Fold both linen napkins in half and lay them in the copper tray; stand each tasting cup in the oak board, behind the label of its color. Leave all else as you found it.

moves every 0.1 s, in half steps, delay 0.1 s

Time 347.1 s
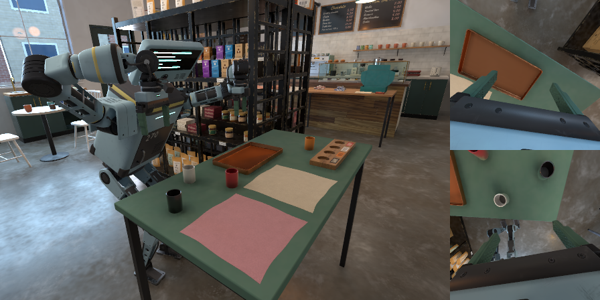C520 R439551448501600500461500408110e362505435 L516560547499600499538501592110e504538615

hold
R500494500 L500492500
R500478500e496478505 L500476500e497482498
R497462500e495460506 L497460500e496464499
R499454502e495450506 L497454500e494454501
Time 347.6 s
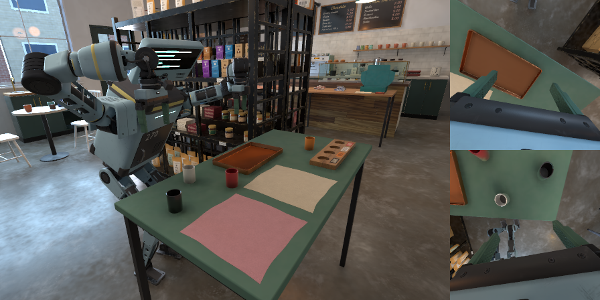C520 R439548448501600500461500408110e362504436 L516556547500600499538501592110e504536614

R500462500500500500500e499454504 L500464500e494460501
R503478500e500468503 L503480500e497474500
hold
L503504500
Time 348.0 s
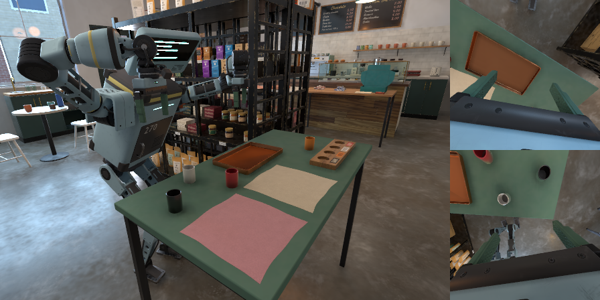C520 R439541448501600500461500408110e362494437 L516549547499600499538501592110e502528614

hold
R500498500500500500500
hold
B502499498
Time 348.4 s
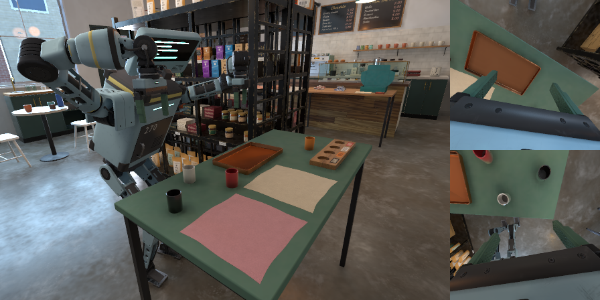C520 R439541448501600500461500408110e362494437 L516550547499600499538501592110e502528614

B509495490
B519489477
B531482463
L503502492 B541475451
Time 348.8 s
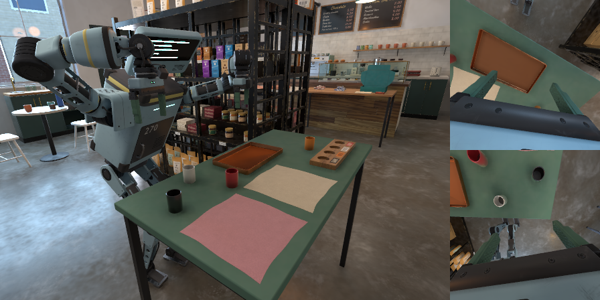C520 R437541441501600499457500410110e361494434 L519549537500600499542501591110e507528607

B548470442
B551467437
B553466435
B553466435
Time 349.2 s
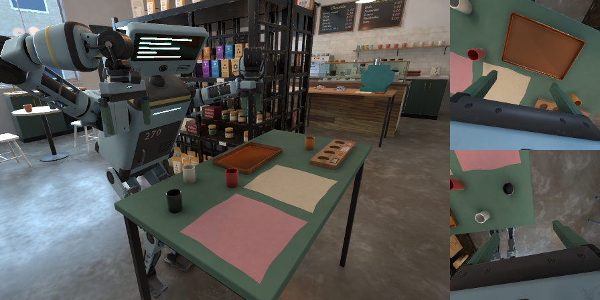C520 R428541412501600500442500418110e352494420 L525550492499600500557501582110e524528567

B550468438
B544472446
B536478456
B526484468
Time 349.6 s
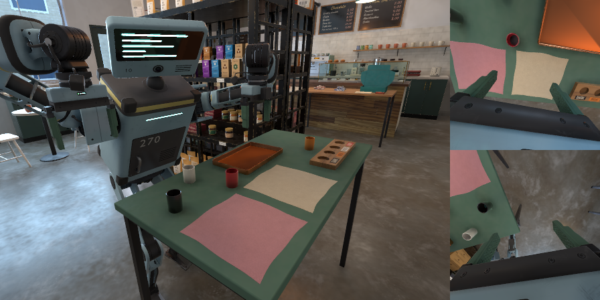C520 R414542385501600500429501430110e340494407 L524550446499600500571501571110e536528519

B515491481
hold
hold
hold
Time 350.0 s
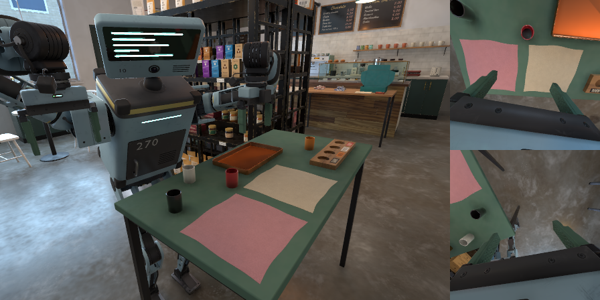C520 R409541379501600500425501433110e335494402 L521550435499600500574500567110e538528502

hold
hold
hold
hold
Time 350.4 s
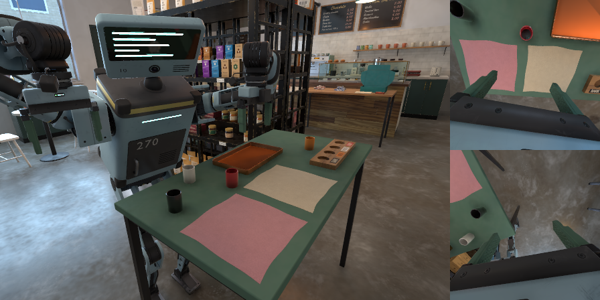C520 R409541379501600500426500433110e335494403 L521550436499600500574501567110e538528503

hold
hold
R497502498
R490502493500498500500
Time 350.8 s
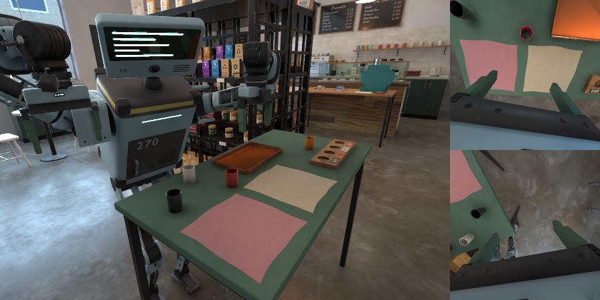C520 R409541379501600500426500433110e335494403 L521549436499600500574501567110e538528503

R480504487498496499500
R471506483498494499500e476518502
R463510479498490499500e470522503
R458514476498488499500e464530501
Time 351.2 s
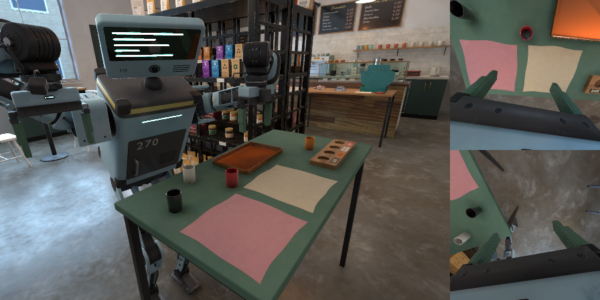C520 R404542376501600499428500431110e332497403 L521550436499600500574501567110e538528503

R452520474500486497500e460538500
R448526473500482497500e457546500
R447534474501478498500e458554499
R450542477501476498500e461562495
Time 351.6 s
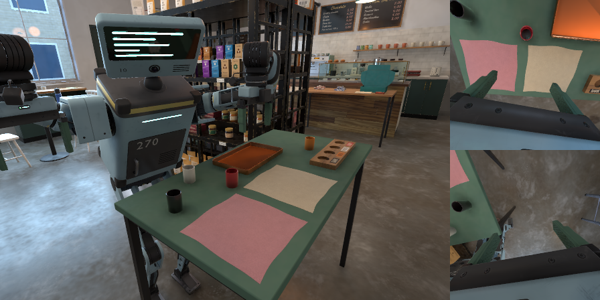C520 R393547371504600499437502422110e323505403 L521550436499600500574501567110e538528503

R454548478501472498500e464572491
R460554480501466498500e471576488
R469564484501460498500e478584486
R482568487501456498500e486590482
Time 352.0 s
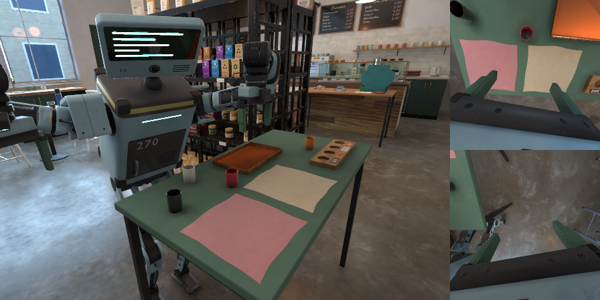C520 R383558366506600501456504410110e315521401 L521549436499600500574501567110e538528503

R499570492502454497500e501592476
R516570495504454495500e512588471
R534564501505458494500e523586467
R552556504507464490500e537580465
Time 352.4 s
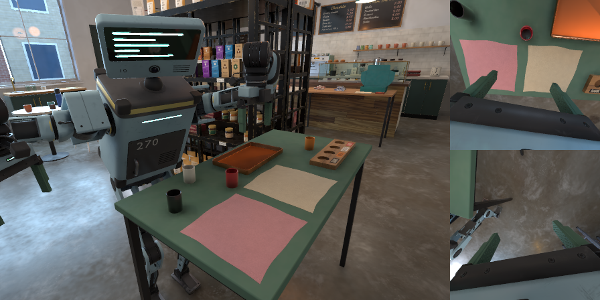C520 R384573364508600506489507401110e314540396 L521549436499600500574501567110e538528503

R567548508508468489500e548572463
R579538512508472489500e556558462
R586530515508474489500e563548463
R591522519506472489500e571538463
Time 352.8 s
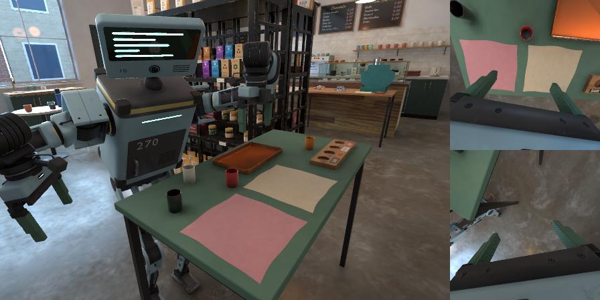C520 R399583366514598515513513402110e324556388 L521549436499600500574501567110e538528502

R593516523503470492500e575528464
R595508527499468494500e582514465
R594502529498468496500e581508469
R587496531495470496500e581498473
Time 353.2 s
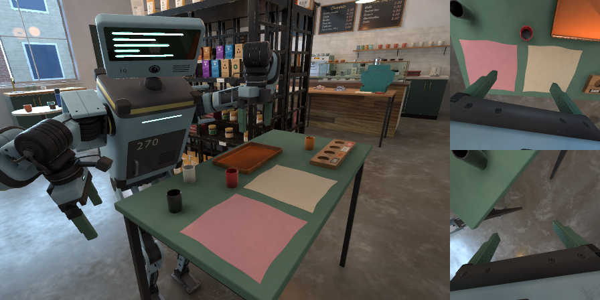C520 R419586371514597520536513408110e341562380 L521549436499600500574501567110e538528502

R581494532493470500500e581488476
R577490531489470502500e579478479
R570488530488472503500e575474484
R561486529488474503500e567470488
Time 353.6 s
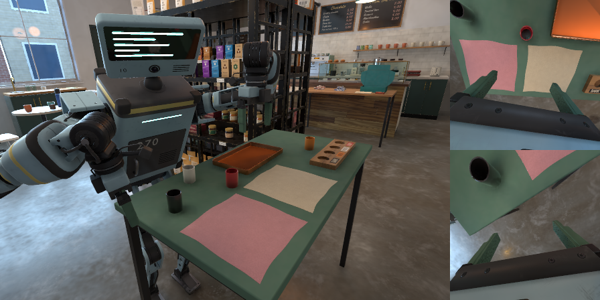C520 R436585377509598517556509417110e359560375 L521549436499600500574501567110e538528503

R553486526488476503500e562468492
R546486522488480503500e556468495
R540486520488482503500e551470499
R532488517489484504500e543470500
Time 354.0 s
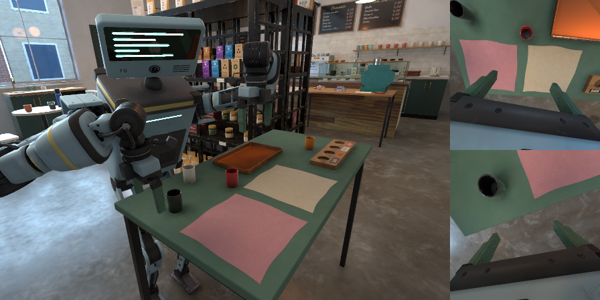C520 R448582382504600509568504427110e372553373 L521549436499600500574501567110e538528502

R526490515489488504500e534474501
R520492510490490503500e529478502
R515492506493492502500e519482502
R509496504496496502500
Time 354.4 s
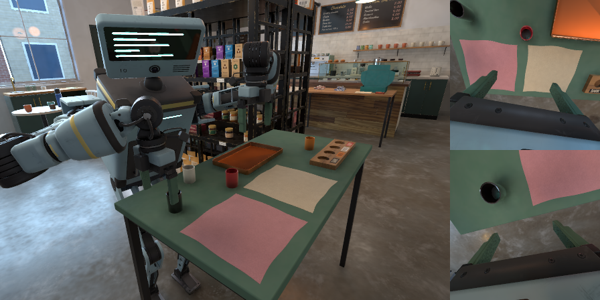C520 R453580385501600502575501434110e380548373 L522550436499600500574501567110e538528502

R505498504497498500500
hold
hold
R504500498e500492500 L500504497500504500500
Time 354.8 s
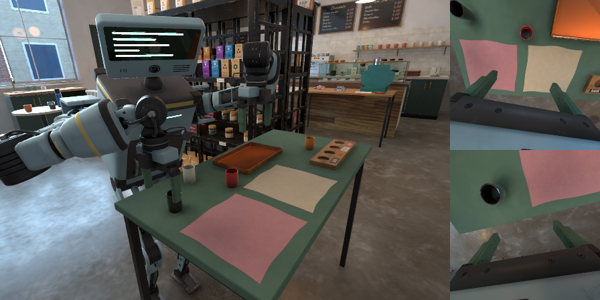C520 R454579386500600500576500435110e382546373 L521549436499600500574501567110e538528503

R510502497e504486501 L502508494500510500500e499494502
R518502493e512486501 L504516488500518500500e499488502
R522504491e516490502 L504520485500524500500e497486500
R528506489e522494504 L503528480500530500500e495490496
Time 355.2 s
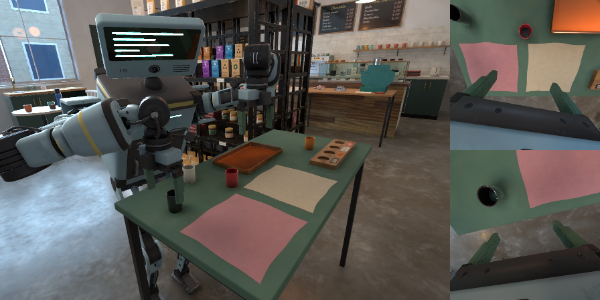C520 R457580385500600500576500435110e383544373 L522552434499600500580501560110e538527503

R532508487500500500490e526498505 L503532477500534500490e493490492
R534508485 L504534475500536500500e493492492
R534508485500500500472 L504532475500538500479e493498490
R535506487 L504530475498538499500e494504488
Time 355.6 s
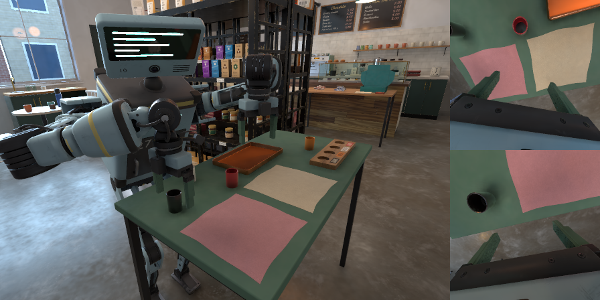C520 R463581381500600500576500435110e389543374 L522559429499600500593501537093e536525501

R535506487500500500460 L504532475498536499479
R535506487500500500460 L504534475500536500500
R534508485500500500460 L502534474500536500490
R534508485500500500473 L504534475500536500500
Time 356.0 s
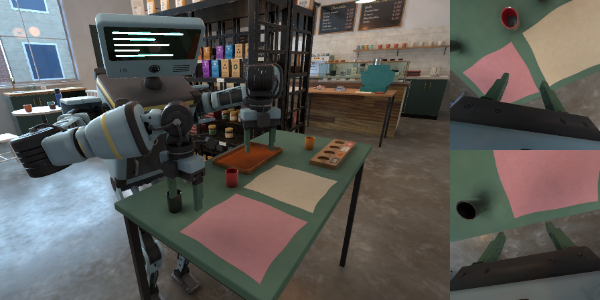C520 R471583378500600500576501435077e396544376 L523566423499600500599501510058e535527498

R532506487 L504534475500538500500
R532506487 L504534475500538497500
R534506485 L504532475500536497500
R535508487 L504532475500536500500
